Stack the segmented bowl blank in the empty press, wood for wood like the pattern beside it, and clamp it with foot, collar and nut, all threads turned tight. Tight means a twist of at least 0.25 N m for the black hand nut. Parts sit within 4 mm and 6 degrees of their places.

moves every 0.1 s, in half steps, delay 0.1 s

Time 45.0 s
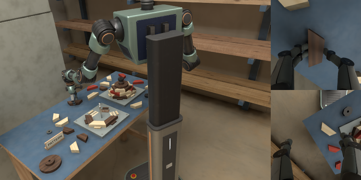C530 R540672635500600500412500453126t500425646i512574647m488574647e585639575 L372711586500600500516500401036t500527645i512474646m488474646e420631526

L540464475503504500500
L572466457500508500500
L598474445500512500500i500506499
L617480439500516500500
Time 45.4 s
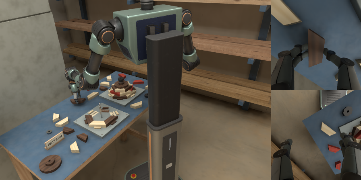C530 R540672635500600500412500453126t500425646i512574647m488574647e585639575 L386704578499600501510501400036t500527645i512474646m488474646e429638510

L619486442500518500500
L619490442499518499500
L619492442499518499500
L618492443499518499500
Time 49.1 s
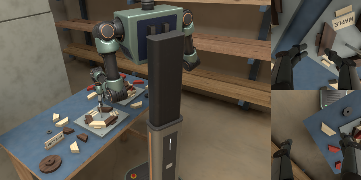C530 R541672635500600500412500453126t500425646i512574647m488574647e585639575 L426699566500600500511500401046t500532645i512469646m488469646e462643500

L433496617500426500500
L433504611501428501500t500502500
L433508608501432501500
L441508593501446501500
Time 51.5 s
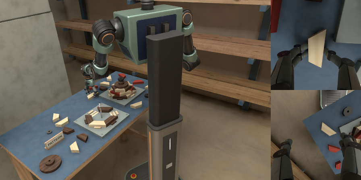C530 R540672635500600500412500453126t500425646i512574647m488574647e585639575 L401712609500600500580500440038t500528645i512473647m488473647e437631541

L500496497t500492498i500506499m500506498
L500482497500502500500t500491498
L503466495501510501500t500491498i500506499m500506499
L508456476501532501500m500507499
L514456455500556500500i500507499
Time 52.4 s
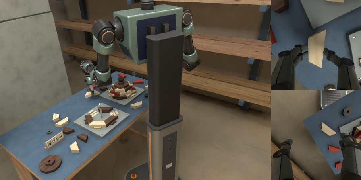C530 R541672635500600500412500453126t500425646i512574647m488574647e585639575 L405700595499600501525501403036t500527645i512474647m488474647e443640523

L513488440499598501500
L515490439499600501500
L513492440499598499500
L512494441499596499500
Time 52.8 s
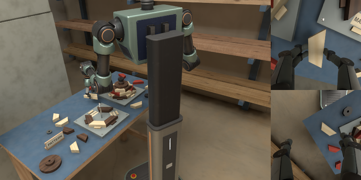C530 R540672635500600500412500453126t500425646i512574647m488574647e585639575 L407698581499600500453500412036t500527645i512474647m488474647e445642509

L510496440499600501500
L511498437499600501500
L511498437500596500500
L512500436500596500500
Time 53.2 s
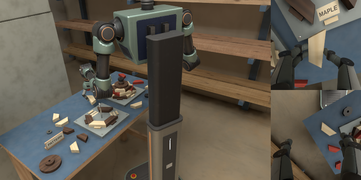C530 R540672635500600500412500453126t500425646i512574647m488574647e585639575 L410697568499600500405499468036t500527645i512474647m488474647e445642495

L514504431500596500500
L514508429499592499500
L511510434500576500500
L509510441500560500500
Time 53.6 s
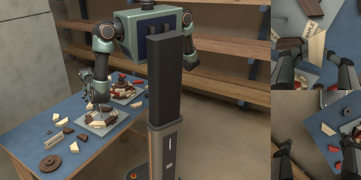C530 R540672635500600500412500453126t500425646i512574647m488574647e585639575 L412699553500600500407500536036t500527645i512474647m488474647e444638478

L508508458499540501500
L504506475500522500500
L502502487500510500500
hold
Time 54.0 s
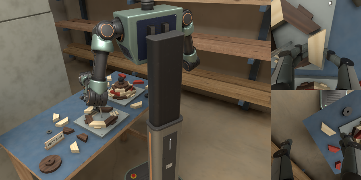C530 R540672635500600500412500453126t500425646i512574647m488574647e585639575 L413701545500600500420500560036t500527645i512474647m488474647e443635471

hold
hold
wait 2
L501508499499500501500
L503514497497502500500
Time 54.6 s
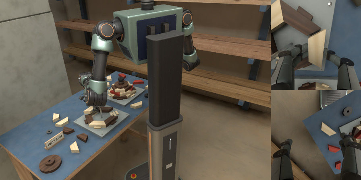C530 R540672635500600500412500453126t500425646i512574647m488574647e585639575 L413701545499600500420500560036t500527645i512474647m488474647e443635472

L507514496
L510512493
L509510492
L505508493
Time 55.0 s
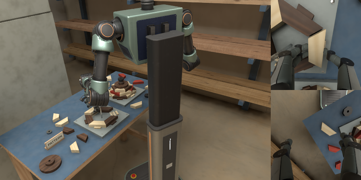C530 R540672635500600500412500453126t500425646i512574647m488574647e585639575 L415704544500600499421501561036t500527645i512474647m488474647e446636472

L503510495
L503512497
L501510499
L500506500
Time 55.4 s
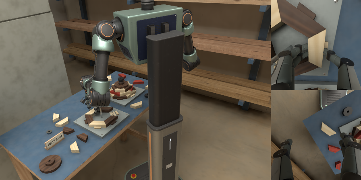C530 R540672635500600500412500453126t500425646i512574647m488574647e585639575 L415707544500600499421501561036t500527645i512474647m488474647e447636473

hold
L501502499
hold
hold
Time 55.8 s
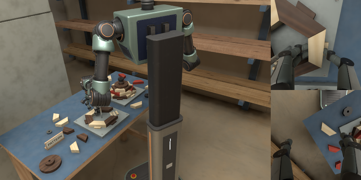C530 R540672635500600500412500453126t500425646i512574647m488574647e585639575 L415707544499600499421500561035t500527645i512474647m488474647e447636473

R499502499500504500500t500508500i500492500m500492500 Lt500496499i500503499m500504499
R496506498500510500500t500512500i500488500m500488500 Lt500501500i500501500m500501500
R492512497500520500500t500511500i500489500m500489500 L500502497500500500500t500502500i500498500m500498500
R488518495500530500500t500509499i500490499m500490499 L500498497t500503500i500497500m500497500
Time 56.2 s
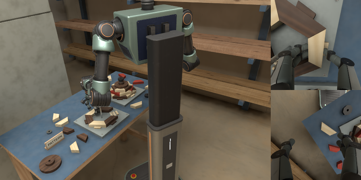C530 R540674635500600500408500460109t500436646i512563647m488563647e583640574 L415707544499600499421500561037t500527645i512473647m488473647e447636473

R486522494500542500500t500507500i500489500m500489500 L501480499t500504500i500496500m500496500
R486524494500552500500t500506500i500489500m500489500 L500456500t500505501i500496500m500496500
R486524494500558500500t500506500i500488500m500488500 L500418500
R486522494500558500500t500507500i500489500m500489500 L500388500
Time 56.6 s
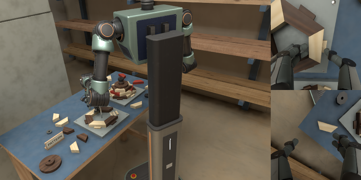C530 R536680634500600499400500497089t500444646i512550647m488550647e578641570 L415698544499600499421500561046t500532646i512469647m488469647e443635470

R486522494501560499500t500507500i500489500m500489500 L501382499501500499500t500501500
R488522495503560500500t500508500i500489500m500489500 L502394496
R488520495501558501500t500508500i500495500m500495500 L502422496
R488518495500560500500t500509500i500495500m500495500 L501452499
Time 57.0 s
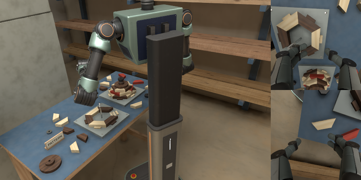C530 R533685633500600500409500541068t500453646i512538647m488538647e573643567 L415675544499600500421499561048t500533646i512468647m488468647e428627466

R489520497500560500500t500509500 L503476500
R490520498500560500500t500498500i500499500m500499500
R489520497501560501500t500504499i500494499m500494499
R488518495501560501500t500504500i500499500m500499500
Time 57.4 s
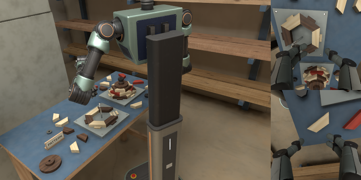C530 R530689633500600500437500578061t500457646i512536647m488536647e569643565 L415673544500600500421500561048t500533646i512468647m488468647e425626466

R488520492500560500500t500507499i500496499m500496499
R488522495500560500500t500513498i500492499m500492499
R486522496500558500500t500501500i500502500m500502500
R486522496500556500500
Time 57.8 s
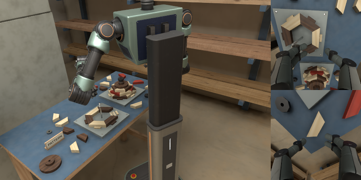C530 R527694632500600500477501597044t500468644i512530646m488530646e565643563 L415673544500600500421500561048t500533646i512468647m488468647e425626466

R486522496501550501500
R489520497501542501500
R492516497500532500500
R492514497500524500500
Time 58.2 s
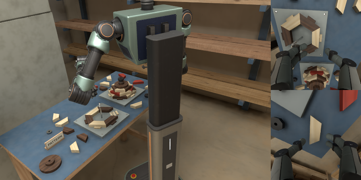C530 R524699632500600500510500600055t500463645i512535646m488535646e561643562 L415673544500600500421500561048t500533646i512468647m488468647e425626466

R495510497500516500500
R499506499500510500500
hold
hold
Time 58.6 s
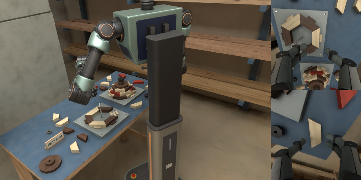C530 R523701631500600500518500598055t500463645i512535646m488535646e560643562 L415673544500600500421500561048t500533646i512468647m488468647e425626466

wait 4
R504498499
hold
hold
hold
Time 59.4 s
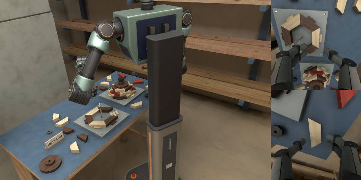C530 R523701631500600500518500598055t500463645i512535646m488535646e561643562 L415673544500600500421500561048t500533646i512468647m488468647e425626466

R501512499
R499528499
R499540499
R500544497t500504500i500496500m500496500
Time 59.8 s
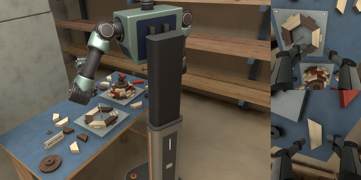C530 R523706631500600499518501598055t500463645i512535646m488535646e560643562 L415673544500600500421500561048t500533646i512468647m488468647e425626466

R501536499t500508500i500493500m500493500
R501522499t500504500i500497500m500497500
R503508497t500503500i500498500m500498500
R503502497t500505500i500495500m500495500
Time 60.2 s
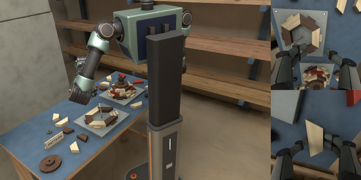C530 R523712631500600499518501598045t500469646i512531647m488531647e560643562 L415673544500600500421500561048t500533646i512468647m488468647e425626466

Ri500495500m500495500
Rt500505500i500495500m500495500
Ri500499500m500499500
Rt500505498i500497499m500497499
R501496499t500508497i500495498m500494498
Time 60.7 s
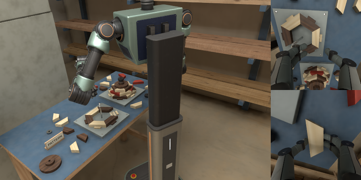C530 R523712631500600500518500598037t500473645i512527646m488527646e560643562 L415673544500600500421500561048t500533646i512468647m488468647e425626466

R501478499503500500500t500509497i500494498
R501456499i500493499m500493499
R501430499t500508498
R501414499
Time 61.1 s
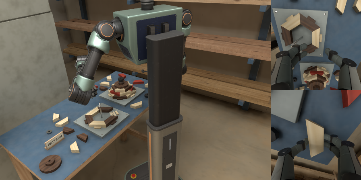C530 R523703631500600501518499598035t500474645i512527646m488527646e560643561 L415673544500600500421500561048t500533646i512468647m488468647e425626466

R500428497
R500454497
R501478499
R503492500
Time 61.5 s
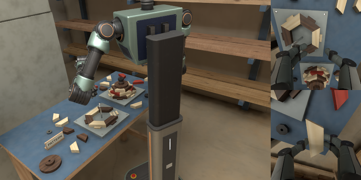C530 R523692631500600501518499598035t500474645i512527647m488527647e559643561 L415673544500600500421500561048t500533646i512468647m488468647e425626466

hold
hold
hold
B498499504
B495498512
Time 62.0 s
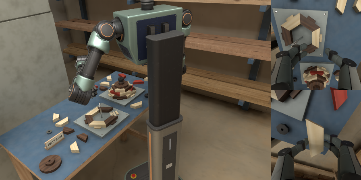C530 R523692631500600501518499598035t500474645i512527647m488527647e560643561 L415673544500600500421500561048t500533646i512468647m488468647e426626466

B490497522
B486496530
B483494538
B480493546
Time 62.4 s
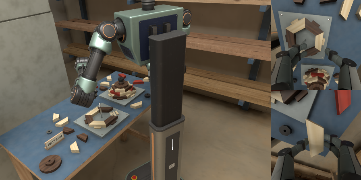C530 R518692628500600501511499599035t500474645i512527647m488527647e560643560 L417673533500600500416500555048t500533646i512468647m488468647e435626454

B477492553
B475491558
B472489564
B470488570
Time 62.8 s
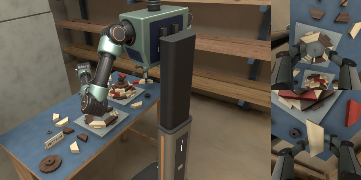C530 R507692619500600501494499600035t500474645i512527647m488527647e561643559 L424673508500600500408500540048t500533646i512468647m488468647e457626432

B469488573
R504498499 B467487577
B466487578
B466487579
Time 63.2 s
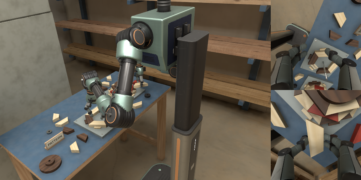C530 R497692604500600501471499596035t500474645i512527647m488527647e562643558 L441673477500600500402500518048t500533646i512468647m488468647e490626411

B465487581
B466487579
B467487578
B468487575
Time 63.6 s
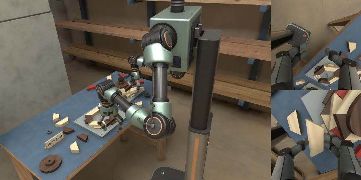C530 R489692586500600501448499586035t500474645i512527647m488527647e563643558 L466673449500600500400500493048t500533646i512468647m488468647e530626397

B469488572
B471489567
B473490563
B477491554
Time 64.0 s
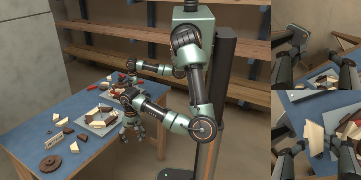C530 R486692569499600501431499572035t500474645i512527647m488527647e564643558 L493673431500600500404500472048t500533646i512468647m488468647e566626393

B479492549
B482494541
B486496533
B489497525
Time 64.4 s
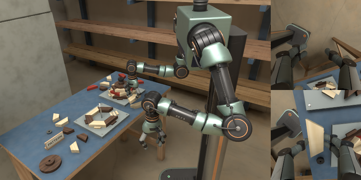C530 R486692558499600500422499562035t500474645i512527647m488527647e565643557 L513673422500600500409500458048t500533646i512468647m488468647e588626395

B492497517
B496498508
hold
hold
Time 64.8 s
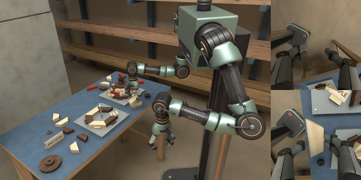C530 R487692554499600500419499559035t500474645i512527647m488527647e565643558 L519673420500600500411500454048t500533646i512468647m488468647e594626396

hold
hold
hold
hold
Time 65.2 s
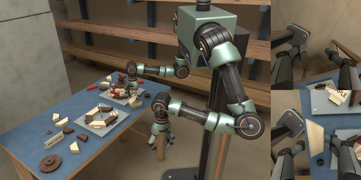C530 R486692554499600500419499559035t500474645i512527647m488527647e565643558 L518673420500600500411500454048t500533646i512468647m488468647e593626396

hold
hold
hold
R489500497500496500500
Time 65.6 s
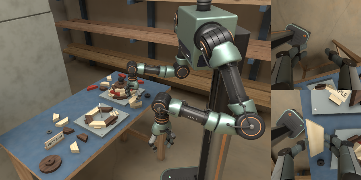C530 R486692554499600500419499559035t500474645i512527647m488527647e565643558 L519673420500600500411500454048t500533646i512468647m488468647e593626396

R475504490499488499500
R457508482499470499500
R442512477500452500500
R428514473501434501500
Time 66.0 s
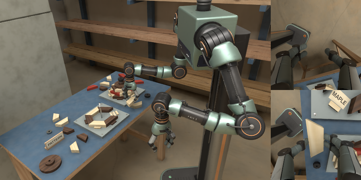C530 R479694551500600500410500544035t500474645i512527647m488527647e556642555 L519673420500600500411500454048t500533646i512468647m488468647e593626396

R422516470500422500500
R425514473499422501500
R432514475499430501500
R442512477499442501500
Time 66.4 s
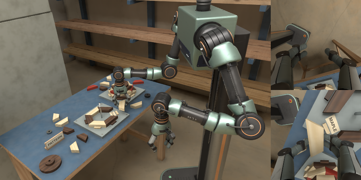C530 R462698545501600500401501490035t500474645i512527647m488527647e539638551 L519673420500600500411500454048t500533646i512468647m488468647e593626396

R453510480499458501500
R465508488500474503500
R481504493501486501500
R493500498
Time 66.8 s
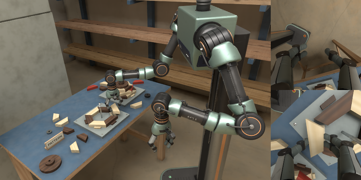C530 R452701541500600500407500463035t500474645i512527647m488527647e530634549 L519673420500600500411500454048t500533646i512468647m488468647e594626396

Rt500507499i500493498m500493498
hold
R501498501
hold
